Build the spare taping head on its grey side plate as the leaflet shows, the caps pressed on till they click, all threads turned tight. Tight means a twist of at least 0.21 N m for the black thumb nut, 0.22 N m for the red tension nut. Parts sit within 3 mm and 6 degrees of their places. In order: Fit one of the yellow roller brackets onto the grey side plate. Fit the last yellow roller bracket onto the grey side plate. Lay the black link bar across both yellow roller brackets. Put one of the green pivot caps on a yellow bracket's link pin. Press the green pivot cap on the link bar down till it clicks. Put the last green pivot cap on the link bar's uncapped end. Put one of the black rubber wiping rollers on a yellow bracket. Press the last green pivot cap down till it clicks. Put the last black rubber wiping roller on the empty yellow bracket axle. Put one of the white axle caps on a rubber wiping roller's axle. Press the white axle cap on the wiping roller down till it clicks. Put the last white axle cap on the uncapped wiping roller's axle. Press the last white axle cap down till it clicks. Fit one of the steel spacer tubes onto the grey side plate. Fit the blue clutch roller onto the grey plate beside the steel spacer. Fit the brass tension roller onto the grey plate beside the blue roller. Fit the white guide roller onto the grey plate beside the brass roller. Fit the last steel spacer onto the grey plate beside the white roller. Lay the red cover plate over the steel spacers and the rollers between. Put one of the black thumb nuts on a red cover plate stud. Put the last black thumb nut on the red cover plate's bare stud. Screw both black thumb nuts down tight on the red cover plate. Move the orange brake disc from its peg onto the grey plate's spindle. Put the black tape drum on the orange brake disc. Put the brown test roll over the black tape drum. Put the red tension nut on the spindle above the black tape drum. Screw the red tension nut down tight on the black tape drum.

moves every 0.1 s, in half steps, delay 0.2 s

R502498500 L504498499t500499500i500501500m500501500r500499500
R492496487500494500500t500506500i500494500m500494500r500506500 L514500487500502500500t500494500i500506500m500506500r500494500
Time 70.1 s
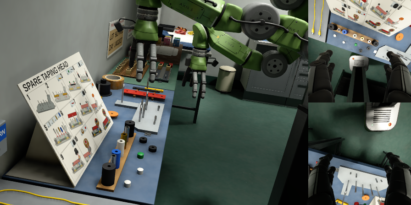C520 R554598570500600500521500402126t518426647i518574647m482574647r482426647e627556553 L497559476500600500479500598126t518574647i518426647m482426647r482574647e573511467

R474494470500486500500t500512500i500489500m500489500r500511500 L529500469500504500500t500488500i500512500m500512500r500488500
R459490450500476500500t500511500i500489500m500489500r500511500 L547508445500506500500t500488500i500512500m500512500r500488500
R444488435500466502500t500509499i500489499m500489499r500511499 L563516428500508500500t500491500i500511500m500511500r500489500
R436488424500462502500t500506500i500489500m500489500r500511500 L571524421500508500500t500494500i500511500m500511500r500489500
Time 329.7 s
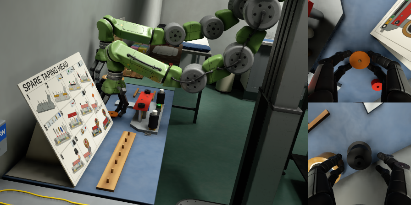C520 R452610610500600500440500420086t518449647i518551647m482550647r482450647e530547614 L472625543501600500414501449036t519525647i518473647m482473647r482528646e547573528

R502500502t500503500i500498500m500498500r500502500 L502496500t500494498i500510497m500510497r500492498
R504506501t500506500i500496500m500496500r500504500 L502482502t500490496i500517495m500516495r500486496
R504512501 L503464504500498500500t500488496i500518495m500517495r500483495
R504520501i500496500m500496500r500504500 L505444515500492500500m500516495
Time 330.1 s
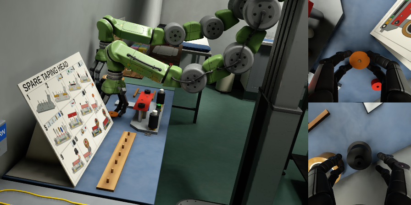C520 R452611610500600500440500420086t518449647i518551647m482550647r482450647e530547614 L472625543501600500414501449035t519524647i518473647m482475647r482527647e547573528

R504522501i500496500m500496500r500504500 L507430531500484500500i500516495
R506518501i500496500m500496500r500504500 L511426549500476500500
R504510501t500501500i500496500m500495500r500504500 L515428562500468500500
Rt500503500i500496500m500495500r500504500e496496501 L516440568500464498500e489458530
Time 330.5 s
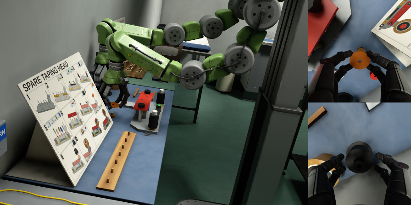C520 R452615610500600500440500420075t518455647i518546647m482545647r482455647e530548614 L473614547500600500417500444032t519523646i518476646m482477646r482526646e546570530

Rt500504500i500496500m500495500r500505500e496498501 L514452569500464498500e491454530
R504498499t500504500i500495500m500495500r500505500 L514462569500464500500e491464530
Rt500505500i500495500m500495500r500505500e496496501 L514470569502464500500e493470530
Rt500505500i500495500m500495500r500505500 L516482566502464500500e493478530
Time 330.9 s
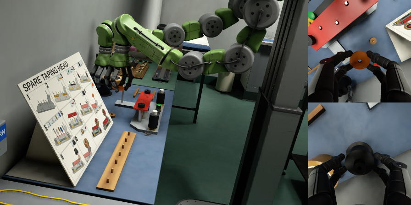C520 R452616610500600500440500420069t518458647i518542647m482540647r482460647e530548614 L475601561500600500435500424032t519523646i518476646m482477646r482526646e545562536

Rt500505500i500495500m500499500r500500499 L515498562500466500500e495488529
Rt500502499i500497499m500496499r500504499 L510514545502476500500e498500521
Rt500506499i500490498m500489498r500511498 L506524525502486500500
Rt500511498i500483497m500482497r500518497 L506518509
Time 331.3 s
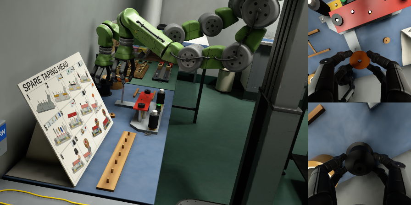C520 R452616610500600500440500420061t518462647i518538647m482537647r482462647e530548614 L478597576500600500457500410032t519523646i518476646m482477646r482526646e545557543

Rt500512498i500482497m500482497r500519497
hold
Rt500512498
hold
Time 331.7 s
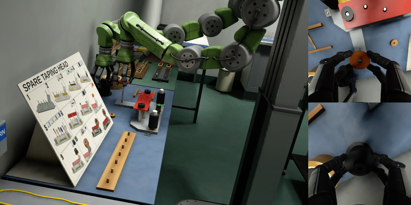C520 R452617610500600500440500420058t518463646i518537646m482536647r482463646e530549614 L479601579501600501463501407032t519523646i518476646m482477646r482526646e545559544

L502498500
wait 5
R506496499
hold
R504496499
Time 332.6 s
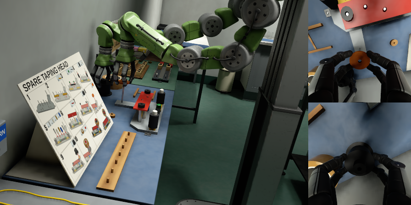C520 R452617610500600500440500420058t518463646i518537646m482536647r482463646e530549614 L479601579501600501463501407032t519523646i518476646m482477646r482526646e545559544

hold
hold
L502502500498500498500
L502506500497500496500
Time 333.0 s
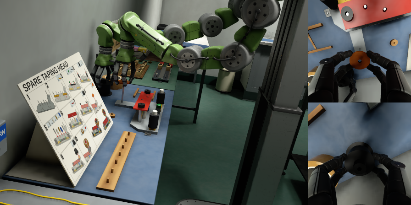C520 R452616610500600500440500420058t518463646i518537646m482536647r482463646e530549614 L479601579501600501463501407032t519523646i518476646m482477646r482526646e545559544

L502506500
L502506500
L502506500
L504508499
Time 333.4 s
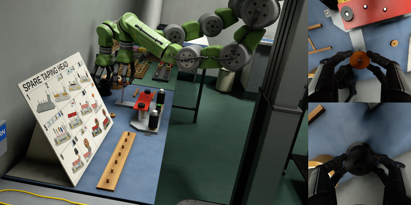C520 R452616610500600500440500420058t518463646i518537646m482536647r482463646e530549614 L479602579502600500463500407032t519523646i518476646m482477646r482526646e544558545

hold
Li501515496m501515495r501483495
hold
hold
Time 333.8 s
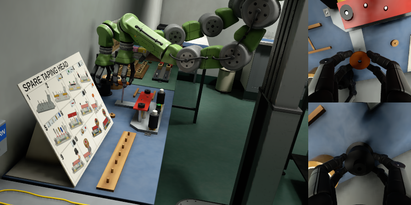C520 R453616610500600500440500420058t518463646i518537646m482536647r482463646e530549614 L479603580502600500463500407031t519523646i518476646m482477646r482526646e544559545

hold
L504500497
L504494497
L504488499
L504484499
hold
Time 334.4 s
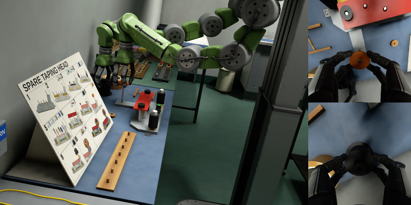C520 R452617610500600500440500420058t518463646i518537646m482536647r482463646e530549614 L479602579502600500463501407032t519523646i518475646m482477646r482526646e544559545

hold
hold
L502498500
hold
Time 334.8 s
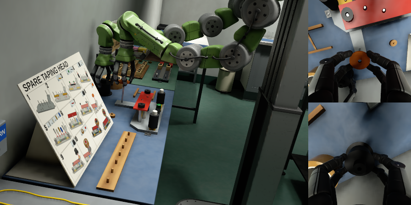C520 R452616610500600500440500420058t518463646i518537646m482536647r482463646e530549614 L479600579502600500463500407032t519523646i518475646m482477646r482526646e544558545

hold
hold
L506500497500500502500
L506502497501500504500
L506504499501500504500
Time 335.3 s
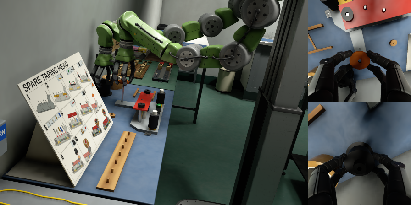C520 R452616610500600500440500420058t518463646i518537646m482536647r482463646e530549614 L479600579502600500463500407032t519523646i518475646m482477646r482526646e544558545

L504506499i501516495m501515495r501483494
L502506498
L502504498
L502504500
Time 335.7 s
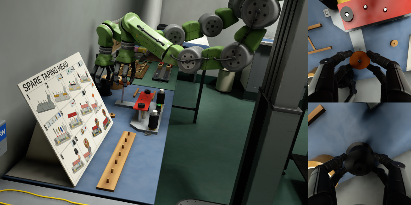C520 R452616610500600500440500420058t518463646i518537646m482536647r482463646e530549614 L479602579500600500463500407032t519523646i518475646m482477646r482526646e545560544

L502504500
L502502500
hold
hold
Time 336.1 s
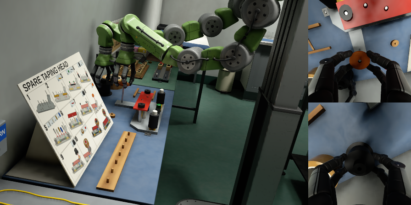C520 R452616610500600500440500420058t518463646i518537646m482536647r482463646e530549614 L479603579500600500463500407032t519523646i518475646m482476646r482526646e545560544

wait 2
L504516499t499489497i501516496m501515496r501483495
L504534499i501516496m501515496r501483495
L502546498i501516495m501516495r501483494
L502552498i501516495m501516495r501483495
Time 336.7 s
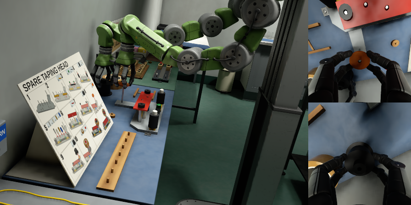C520 R452616610500600500440500420058t518463646i518537646m482536647r482463646e530549614 L479604579500600500463500407032t519523646i518475646m482476646r482526646e546561544

L504556499i501516495m501516495r501484495
L504554499i501516495m501516495r501484495
L504540499i501516495m501516495r501484495
L502526500i501516495m501516495r501484495
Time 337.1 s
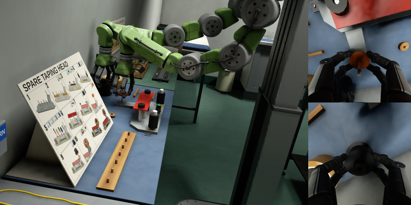C520 R452616610500600500440500420058t518463646i518537646m482536647r482463646e530549614 L479616579500600500463500407032t518523646i518475647m482476647r482525646e547566543

L502512500i501516495m501516495r501484495
Li501516495m501516495r501484495
hold
hold
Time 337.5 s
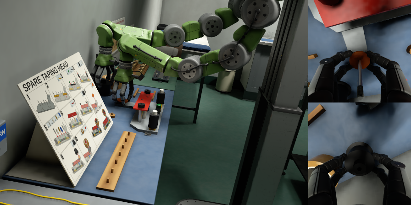C520 R452616610500600500440500420058t518463646i518537646m482536647r482463646e530549614 L479623579500600500463500407032t518523646i518475646m482476646r482525646e547568543

Rt500516497i501476495m501476494r501525494 L504502497500498500500t500494498i501508498m501508498r501492498
R504496499500498500500t500517496i501475494m501474493r501526493 Lt500499500i500501500m500501500r500499500
Rt500518496i501474494m501474493 Lt500501500i500499500m500499500r500501500
Ri501474494m501474493r501526494 Lt500502500i500498500m500498500r500501500
Lt500502500i500498500m500498500r500502500
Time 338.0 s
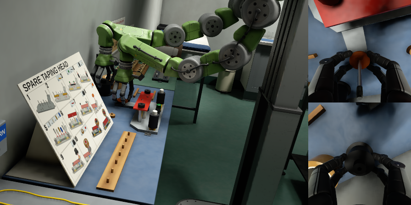C520 R453616610500600500441500419058t518463646i518537646m482535646r482464646e530549614 L479623579500600500464500407033t519524647i518475646m482476647r482526646e547569543

L504498499t500502500i500497501m500497500r500503500
L504482499t500508500i500491501m500493500r500508501
R504494499 L502460500t500507500i500490501r500509501
R506480497 L502434498i500495500r500505501
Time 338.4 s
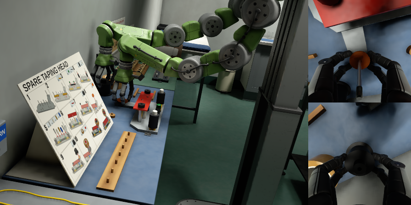C520 R453616610500600500441500419057t518463646i518537646m482535646r482464646e530549614 L479623579500600500464500407037t519526647i518473646m482473647r482528646e547569543

R509464494 L501416494500498500500i500499500r500499500
R518446485500492500500 L498408478500492500500r500498500
R527430471500484500500 L493412463500484500500i500501500
R539424457500474500500 L490428443500476498500
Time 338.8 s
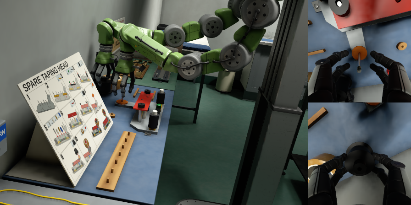C520 R453613610500600500441500419057t518463646i518537646m482535646r482464646e531550614 L479610579500600500464500407051t519533647i518466647m482467647r482535647e546564543

R550426447500468500500 L486444429500470498500
R554434440502464498500 L484464422500466500500
R554444438502462498500 L484480422498464500500
R554454440500462498500 L485492424498466498500
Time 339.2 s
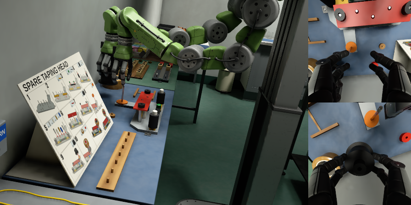C520 R460597601499600500456499410057t518463646i518537646m482535646r482464646e536552610 L476594568500600501480501402051t519533647i518466647m482467647r482533647e544557539

R555464442500464498500 L485502424500466498500
R555476442500464498500 L485510425500466500500
R552490446500466498500 L486516429498468500500
R536510461500476498500 L488520445498476500500
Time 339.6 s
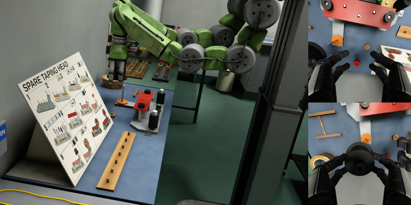C520 R470588590499600500479500402057t518463646i518537646m482535646r482464646e543551604 L473592553500600501503501400051t519533647i518466647m482467647r482533647e543556532

R521522480500486498500 L493520463500482500500
R511516492 L497512484
L501502496
R503498504500500500500
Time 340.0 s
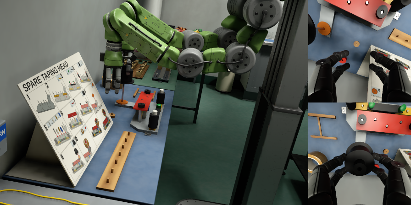C520 R479589579500600500500500400057t518463646i518537646m482535646r482464646e549553601 L469597538501600501526501403051t519533647i518466647m482467647r482533647e541560527

Ri501474494m501474493r501526494
R504498501i501474494m501474493r501526494
Ri501474494m501474493r501526494
Ri501474494m501474493r501526494
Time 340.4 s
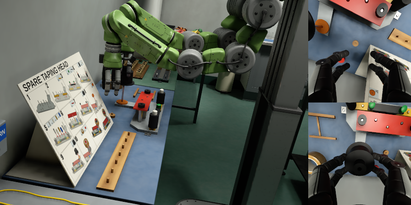C520 R479590579500600500501500400057t518463646i518537646m482535646r482464646e549553601 L469597537501600501527501404051t519533647i518466647m482467647r482533647e541560527

Ri501474494m501474493r501526494
Ri501474494m501474493r501526494
Ri501474494m501474493r501526494 L502498502
R502498502i501474494m501474493r501526494
R503498504i501474494m501474493r501526494
Ri501474494m501474493r501526494
R502498502i501474494m501474493r501526494
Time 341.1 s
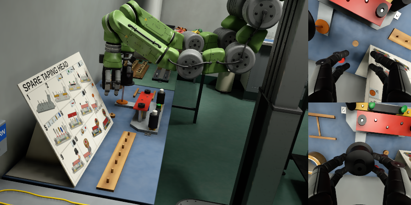C520 R479590579500600500501500400057t518463646i518537646m482535646r482464646e549553601 L469597538501600501527500404051t519533647i518466647m482467647r482533647e541560527

Ri502474494m501474493r502526494
Ri502474494m502474493r502526494
R502498502i502474494m502474493r502526494
R500500502i502474494m502474493r502526494
R500504500i502474494m502474493r502526494
R502504500i502474494m502474493r502526494e498498500
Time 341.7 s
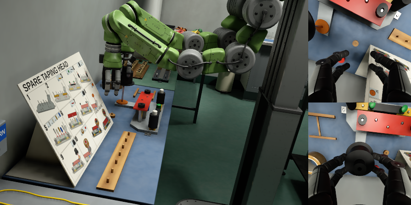C520 R479590579500600500501500400057t518463646i518537646m482535646r482464646e549553601 L469597538501600501527500404051t519533647i518466647m482467647r482533647e541560527

R502504502i502474494m502474493r502526494e500496500
R502504502i502474494m502474493r502526494e502496500 Le496500501
R504506501i502474494m502474493r502526494e498500500
R504504501i502474494m502474493r502526494e500498500 Le496502501
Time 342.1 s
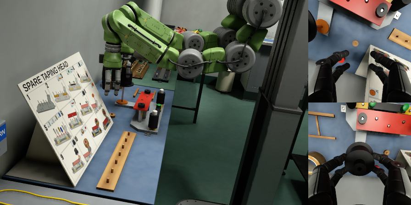C520 R479592579500600500501500400057t518463646i518537646m482535646r482464646e549553601 L469597537501600501527500404051t519533647i518466647m482467647r482533647e541560527

Ri502474494m502474493r502526494e498500500
R502500502i502474494m502474493r502526494
Ri502474494m502474493r502526494
Ri502474494m502474493r502526494
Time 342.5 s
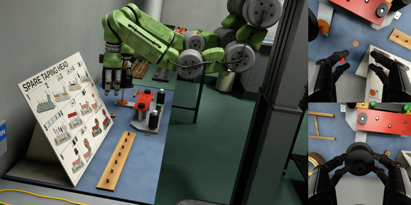C520 R479593579500600500501500400057t518463646i518537646m482535646r482464646e549553601 L469597538501600501527500404051t519533647i518466647m482467647r482533647e541560527

Ri502474494m502474493r502526494
Ri502474494m502474493r502526494
Ri502474494m502474493r502526494
Ri502474494m502474493r502526494
Ri502474494m502474493r502526494
R502506500i502474494m502474493r502526494
R502522500i502474494m502474493r502526494
R504538501i502474494m502474493r502526494
R504550501i502474494m502474493r502526494
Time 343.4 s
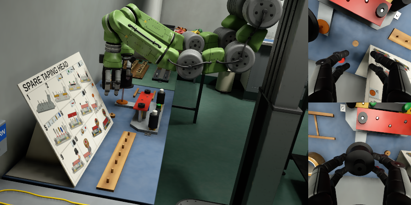C520 R479593579500600500501500400057t518463646i518537646m482535646r482464646e549554601 L469597538501600501527500404051t519533647i518466647m482467647r482533647e541560527

R502556502i502474494m502474493r502526494
R502556502500500502500i502474494m502474493r502526494
R502548502i502474494m502474493r502526494
R504534501i502474494m502474493r502526494
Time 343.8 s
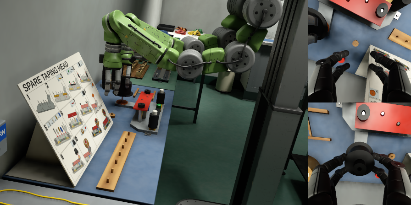C520 R479604579500600500501500400057t519463646i518537646m482535646r482464646e550560601 L469597538501600501527500404051t519533647i518466647m482467647r482533647e541560527

R502518500i502474494m502474493r502526494
Ri502474494m502474493r502526494
Ri502474494m502474493r502526494
Ri502474494m502474493r502526494
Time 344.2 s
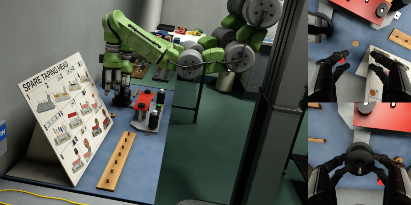C520 R479612579500600500501500400057t519463646i518537646m482535646r482464646e552564602 L469597538501600501527500404051t519533647i518466647m482467647r482533647e541560527

Ri502474494m502474493r502526494
Rt500509499i501487498m501487498r501513498
R502500502500498500500t500501500i500499500m500499500r500501500
Rt500499500i500501500m500501500r500499500
Rt500498500i500501500m500501500r500499500
Rt500498500i500502500m500502500r500498500
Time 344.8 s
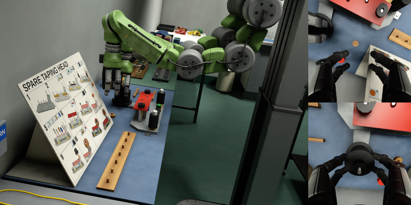C520 R479612579500600500502500400059t519463646i518537647m482536647r482463646e552564602 L469597538501600501527500404051t519533647i518466647m482467647r482533647e541560527

Rt500498500i500502500m500502500r500498500
R504488501t500492500i500509500m500510500r500491500
R504466501t500487500i500513500m500514500r500487500
R500446510500502500500t500483500i500517500m500518500r500483500
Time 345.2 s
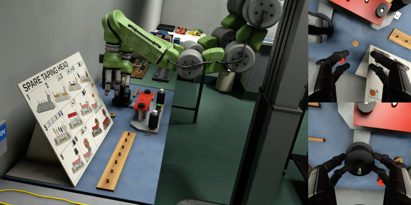C520 R479613579500600500502500400064t519460646i518540647m482539647r482461646e552564602 L469597538501600501527500404051t519533647i518466647m482467647r482533647e541560527

R494436525t500483500i500518500m500518500r500482500
R488442549t500483500i500518500m500518500r500482500
R479460579t500486501i500517500m500518500r500482500
R474480598t500489500
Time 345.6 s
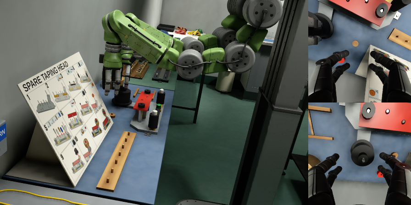C520 R478601583500600500501500400104t519440647i518560647m482559647r482441647e550560602 L469597537501600501527500404051t519533647i518466647m482467647r482533647e541560527

R472496604e479482544 Le496502501
R472510604
R472516604
R473524602
